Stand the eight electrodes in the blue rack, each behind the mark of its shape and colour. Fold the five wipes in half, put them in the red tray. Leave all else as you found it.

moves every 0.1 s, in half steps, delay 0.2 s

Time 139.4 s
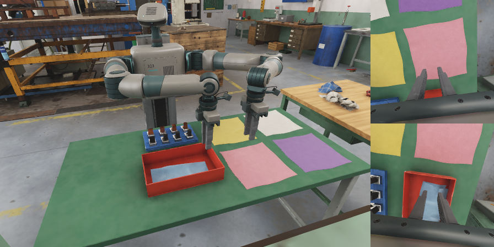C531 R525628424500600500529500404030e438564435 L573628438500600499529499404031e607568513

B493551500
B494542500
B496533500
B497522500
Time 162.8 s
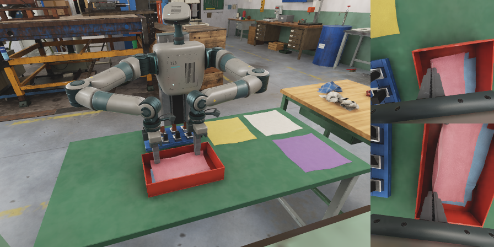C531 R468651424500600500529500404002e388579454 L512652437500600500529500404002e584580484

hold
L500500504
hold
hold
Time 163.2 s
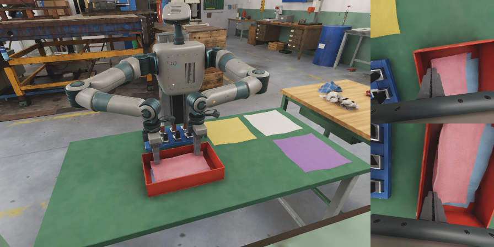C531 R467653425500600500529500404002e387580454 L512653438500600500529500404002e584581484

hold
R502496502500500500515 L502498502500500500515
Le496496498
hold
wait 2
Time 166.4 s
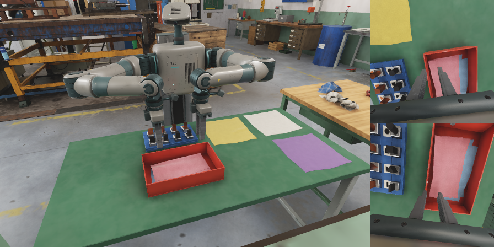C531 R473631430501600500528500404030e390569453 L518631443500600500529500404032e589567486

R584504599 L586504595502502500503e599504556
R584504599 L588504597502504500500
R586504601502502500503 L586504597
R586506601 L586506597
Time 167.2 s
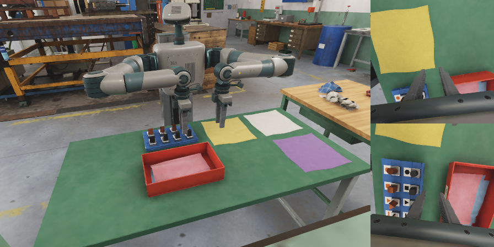C531 R499633460500600500526500403037e413567446 L544633472500600499526499404039e620568505

R584506599502502500500 L586504597500504500503e580502600
R584506599 L586504597
R584506601500502500504 L586504595
R582504599500502500500 L584504595502502500500
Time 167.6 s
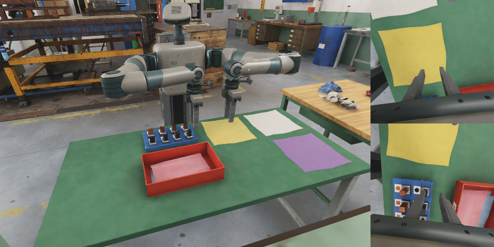C531 R512634475500600500525500403040e431567444 L558634487500600499525499403042e633570520

R582506599e627498517 L584508595502502500504
R577520594500502498500e619508521 L579522592
R571538588500502498500e614520526 L571540584502502498500
R554564567 L554564565502502498500
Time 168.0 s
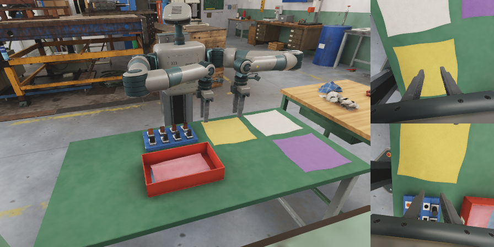C531 R525635491499600500524500403044e452567445 L571635502499600499524499403046e645571539

R535584544 L532582542
R515590521 L515588521
R505586510 L505584510
R500572504 L500572504
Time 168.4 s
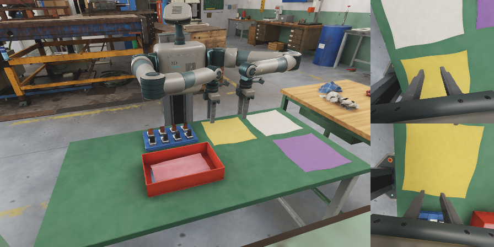C531 R534645501499600499523499403044e467571448 L580645512500600500523500403046e652576555

R498560502 L500558502
R498542502 L498540502
R498528502 L498526502
hold
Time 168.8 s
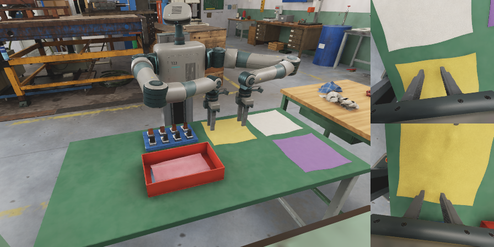C531 R534657502500600500523500403044e469580449 L580657513500600500523500403046e652583557

hold
hold
L498500500
hold
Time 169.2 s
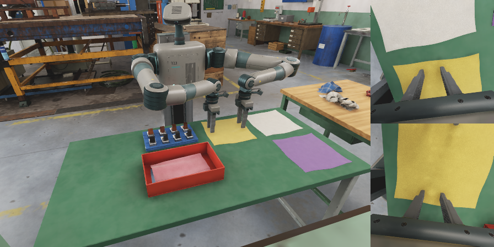C531 R534659502500600500523500403044e469583449 L580659513500600500523500403046e652585557

hold
hold
R496500500
R494500500 L494498500
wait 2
L496498500
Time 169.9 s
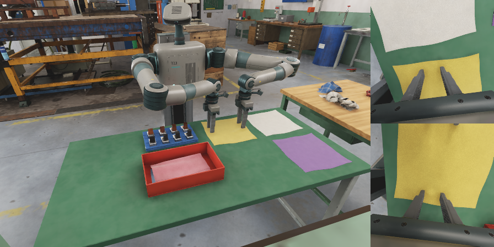C531 R534659502500600500523500403044e468583449 L580659512500600500523500403046e652585557

R498498500
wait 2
R498502500 L498500500
R500508498 L498506500
R500512498 L498512500
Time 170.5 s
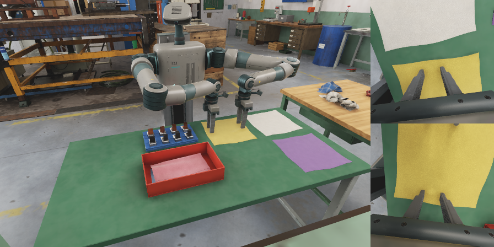C531 R534659502500600500523500403044e468583449 L580659512500600500523500403046e652585556

R500512498 L498512500
R498510500 L498510500
R498510500 L498508502
R498508500
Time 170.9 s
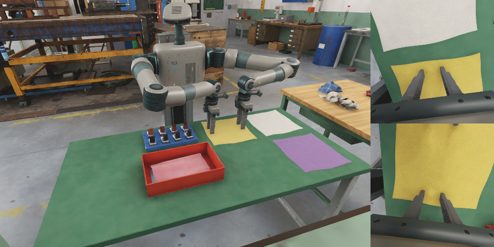C531 R534661501500600500523500403044e468584449 L580661512500600500523500403046e651586556

R498506500
R498504500
L498504502
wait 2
R498502500500500500492 L498504502500500500490
L498502502500500500490
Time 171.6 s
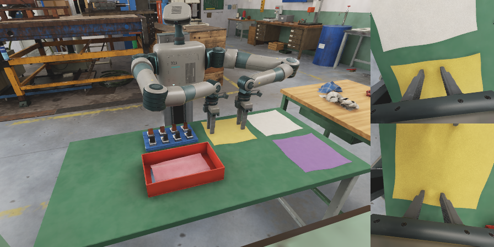C531 R534661501500600500523500403044e468584449 L580661512500600500523500403046e651586556

hold
R498504502
R498504502500500500490 L498504500500500500490
R498504502500500500490 L498504500500500500490
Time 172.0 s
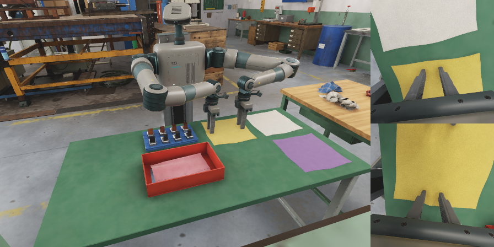C531 R534661501500600500523500403037e468584449 L580661512500600500523500403038e651586556

hold
hold
R498502502500500500493 L498502502500500500492
hold
R498504500 L498504502
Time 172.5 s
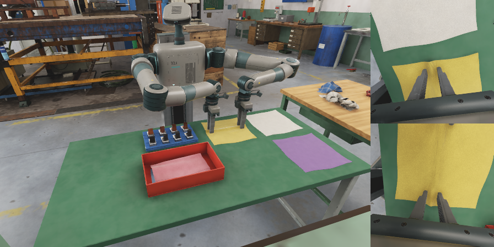C531 R534661501500600500523500403028e468584449 L580661512500600500523500403029e651586556

hold
R498504500500500498490 L498504502500500500490
R498504500500500498490
hold
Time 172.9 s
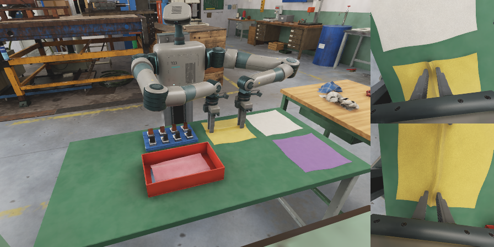C531 R534661501500600500523500403014e468584449 L580661512500600500523500403013e651586556

R498504502500500500500
R498504502500500500494 L500502502500500502495
hold
L500504500
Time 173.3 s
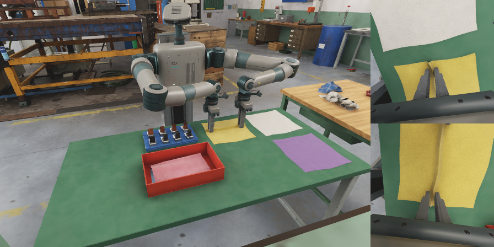C531 R534661501500600500523500403007e468584449 L580661512500600500523500403008e651586556

hold
hold
L498504502500500498495
hold
hold
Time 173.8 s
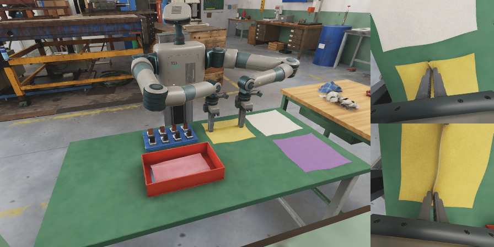C531 R534661501500600500523500403007e468584449 L580661512500600500522500403007e652586557

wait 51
R498502500
R498500500 L498502502
R498496500 L498498502
R498488500500500500495 L500490502
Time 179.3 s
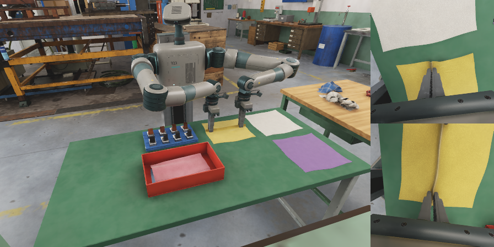C531 R534661501500600500523500403007e468584449 L580661512500600500522500403002e651586556

R498478500 L500480502
R498466500 L498468500
R496458500 L498458500
R498450500 L498448498
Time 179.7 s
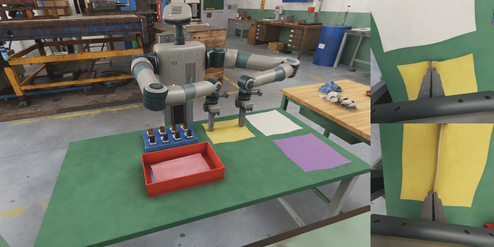C531 R534659501500600500523500403002e468583449 L580660512500600500522500403002e652586557

R498440500 L498440500
R500432500 L498432498
R498428498 L498428498
R500424496 L500426498
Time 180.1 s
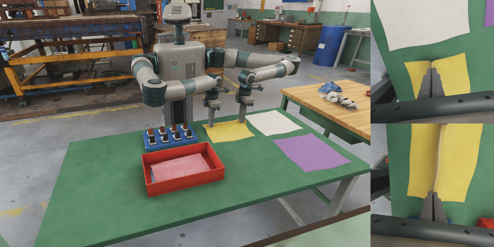C531 R534651501500600500523500403002e468578449 L580652512500600500522500403002e652582556

R500424496 L500424496
R500424492 L500424494
R501424490500498500500 L500424492500498500500e498460494
R503426484 L501426490500496500500e498456496
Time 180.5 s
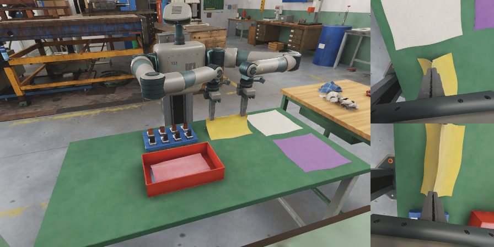C531 R535639500500600500523500403002e467571449 L580640511500600500522500403002e652576556

R503426482500496500500 L501426486
R505428478500496500500 L503428484500496500500
R505428476500494500500 L503426482500496500500
R507428474 L505426480500494500500
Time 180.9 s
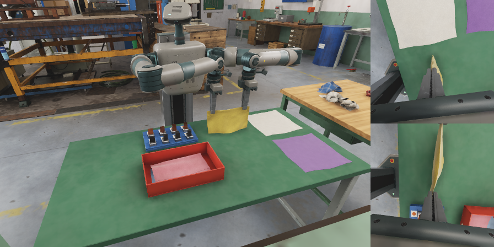C531 R535628497500600500524500403002e466563449 L581629509500600500524500403002e652570555

R505430474500496500500 L503426480
R507432476500496500500 L503430482500496500500
R505438478500496500500 L503436484500496500500
R503446482500496500500 L503444486
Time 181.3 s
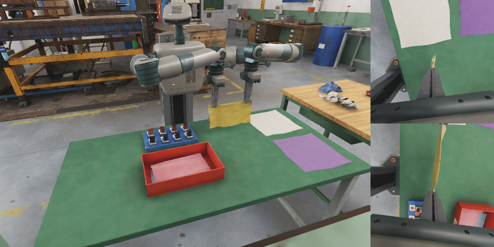C531 R537617493500600500526500404002e464557449 L582617506500600500527500404002e651564554

R503454484 L501454488500496500500
R501466488500498500500 L500466492
R500476492 L500478494
L498486498
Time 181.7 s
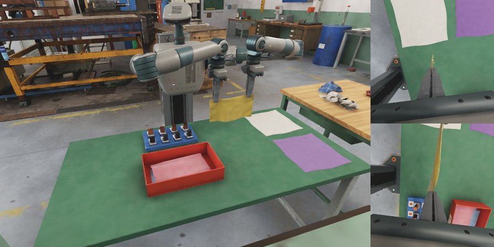C531 R538608490500600500528500404002e463551450 L583608503500600500529500404002e649559552

hold
R498498500
hold
hold
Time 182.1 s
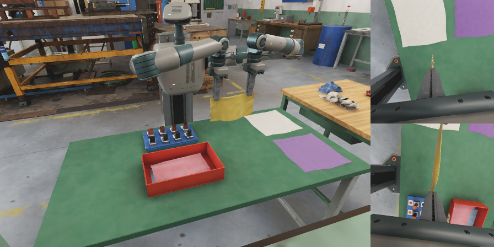C531 R538606489500600500529500404002e463550450 L583607503499600500529500404002e649559552

R494498498 L494498496
R488498493 L487498491
R477498483 L477498481
R466498472 L466498472
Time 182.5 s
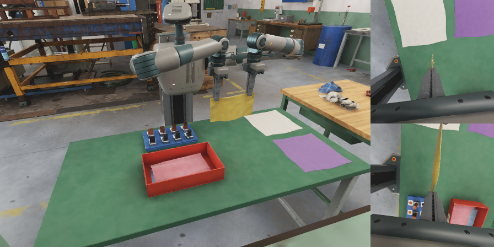C531 R538606489500600500529500404002e463550450 L583607502499600500529500404002e649559551

R454498459 L454498459
R443498447 L443498447e464484426
R432498438 L432498438
R424498430 L424498430
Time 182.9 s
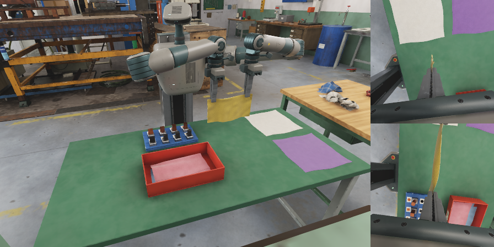C531 R533606484500600500528500404002e458551449 L578607498500600500529500404002e647558545

R420498426 L420498426
R420498424e403508492 L420498424
R420498424e408508495 L420498424
R420498424e408512497 L420498424
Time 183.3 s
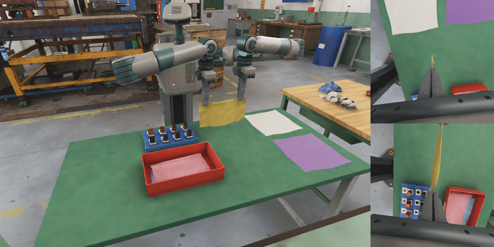C531 R522606473500600500529500404002e444553446 L567607486500600500529500404002e639555531

R418498425e406510501 L418498425
R418498425e406490509 L418498425
R418498425e409486513 L418498425
R420496426498500500500 L420496424
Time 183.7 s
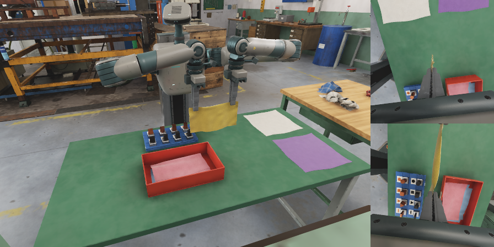C531 R508606459500600501529501404002e425554446 L553607472500600500529500404002e625553513

R420496426 L422496424
R422498424 L422498424
R422498424 L422498424
R422498424 L422498424
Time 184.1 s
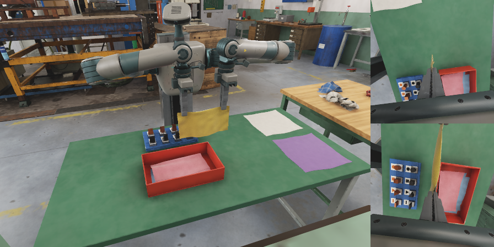C531 R497606448500600500529500404002e415553447 L542606461500600501529501404002e616552505

R422496426 L422498424e407494445
R420498426 L422498426
R422498428 L424498428
R426500430 L426498430
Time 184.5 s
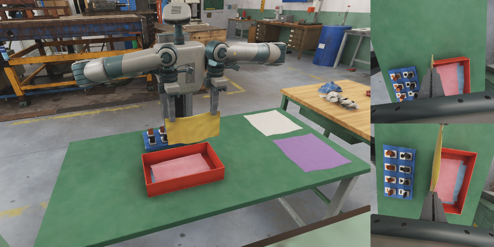C531 R484606436500600500529500404002e404556449 L529606449500600501529501404002e602552495

R434508436 L434508438
R445518445 L445518445
R462534462e480516505 L462534462
R479544477 L479546477
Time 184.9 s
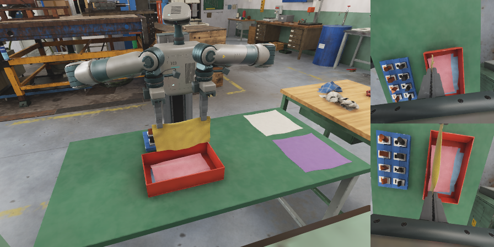C531 R473607424500600500529500404002e396558452 L518607438500600501529501404002e587552488

R491550490 L491550490
R498548498 L498548496
R500540500 L500540500
R500532500 L500534500
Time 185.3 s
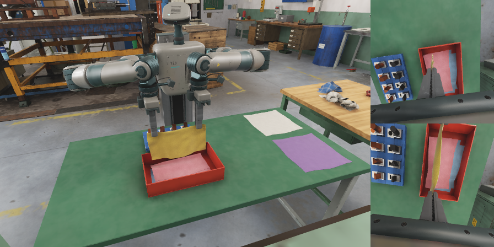C531 R469614420500600500529500404002e392561453 L514614433500600500529500404002e581555485

R500522502 L500524502
R502514502 L502514502
R502506502 L502506504
hold
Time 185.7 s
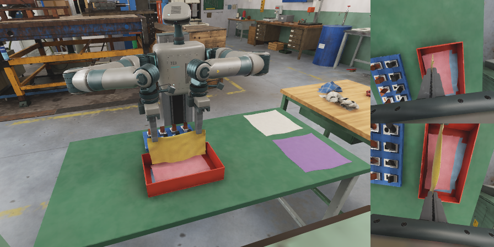C531 R469619420500600500529500404002e391564453 L514620433500600500529500404002e582559484

hold
hold
hold
hold
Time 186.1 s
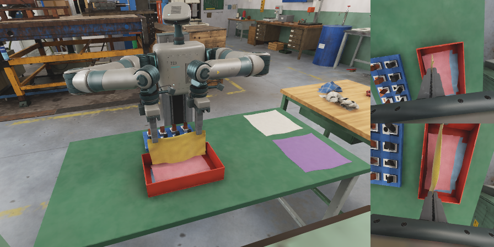C531 R469620420500600500529500404002e391565453 L514620433500600500529500404002e582560484

R502498504 L502498504
R504496504 L504498504
hold
R504496504
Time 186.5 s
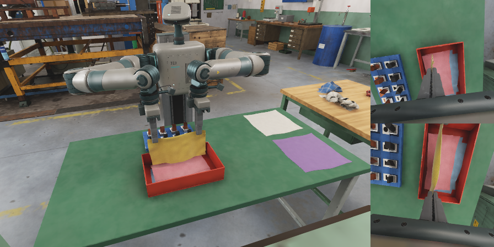C531 R469620420500600500529500404002e392565452 L514620433500600500529500404002e582560484

hold
hold
hold
R500502502 L502502504e496496498
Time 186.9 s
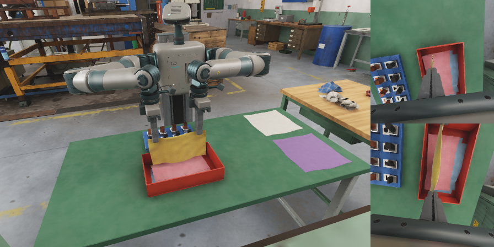C531 R469620420500600500529500404002e392565452 L514620433500600500529500404002e582560484

R500506502 L502506502
R500516502 L502516502
R502524502 L502524500500500500500
R502534500 L504534498
R504540496 L504540494
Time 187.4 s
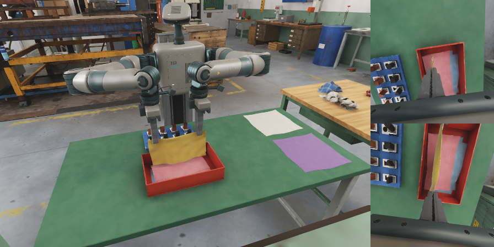C531 R469621420500600500529500404002e392565452 L514622433500600500529500404002e582560484

R504544492 L506542492
R505542488 L505542488
R507542484 L507540484
R507540482 L507538480
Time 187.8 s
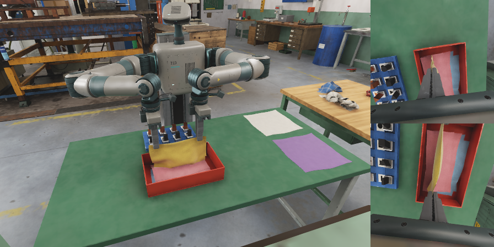C531 R470628418500600500529500404002e392568452 L515628432500600500529500404002e582563484

R509538477 L509536475
R508534473 L510534473
R510534471 L510534473
R510532471 L512532471
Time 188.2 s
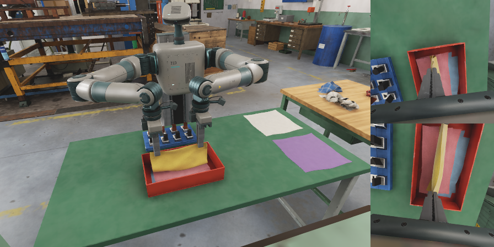C531 R471634415500600500528500404002e393572451 L516634428500600500529500404002e581567483

R510532469 L512532469
R510532469 L510532469
R510530469 L510532469
R512530469 L510530469
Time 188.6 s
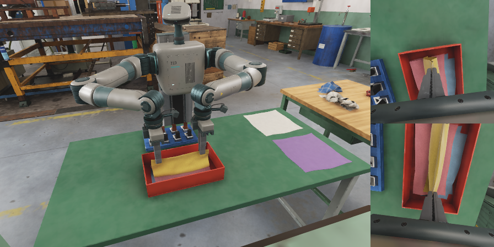C531 R472640410500600500529500404002e396575450 L517640423500600500529500404002e579571482

R510528467 L512528469
R510530469 L512530469
R512530467 L512530469
R512530469 L510530469
